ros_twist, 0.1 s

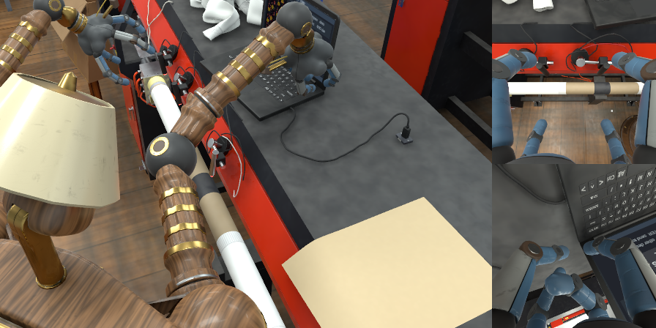R 921 -131 1467, 51 -10 -86, 85 -7 51, 0, tips 0 -25 179, 35 0 179, 0 -26 113, -34 0 179. L 893 447 1409, 50 -50 -71, -15 -85 50, 160, tips 0 90 179, 89 0 179, 0 -90 179, -89 0 179. Camera -247 -424 2295, 66 28 -70, 40 -92 1

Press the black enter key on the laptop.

right_twist: {linear: {x: 0.079, y: 0.183, z: -0.048}, angular: {x: 0.16, y: 0.16, z: 0.38}}
right_gripper: {position: 0.000}
right_thumb: {thumb_x: 0.000, thumb_y: 0.000, thumb_z: 0.000}
right_index: {index_x: 0.000, index_y: 0.000, index_z: 0.000}
right_middle: {middle_x: 0.000, middle_y: 0.000, middle_z: 0.000}
right_ring: {ring_x: 0.000, ring_y: 0.000, ring_z: 0.000}
left_twist: {linear: {x: 0.000, y: 0.000, z: 0.000}, angular: {x: 0.00, y: 0.00, z: 0.00}}
left_gripper: {position: 0.160}
left_thumb: {thumb_x: 0.000, thumb_y: 0.000, thumb_z: 0.000}
left_index: {index_x: 0.000, index_y: 0.000, index_z: 0.000}
left_middle: {middle_x: 0.000, middle_y: 0.000, middle_z: 0.000}
left_ring: {ring_x: 0.000, ring_y: 0.000, ring_z: 0.000}
